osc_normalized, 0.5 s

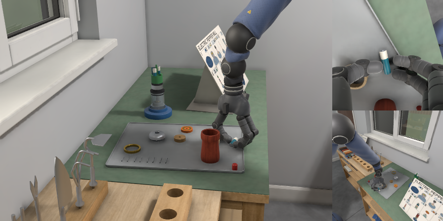R 264 -753 10, -2 3 -100, -31 95 4, 17, tips 0 -20 158, 15 19 159, -15 19 160. Base. Camera 1051 274 647, -43 -82 -37, -88 48 -3

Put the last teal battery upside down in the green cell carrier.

[0.002, 0.000, -0.002, 0.000, 0.000, 0.000, 0.90, 0.000, -0.001, 0.001, 0.000, -0.039, -0.003, 0.000, -0.009, -0.005, 0.000, 0.000, 0.000]
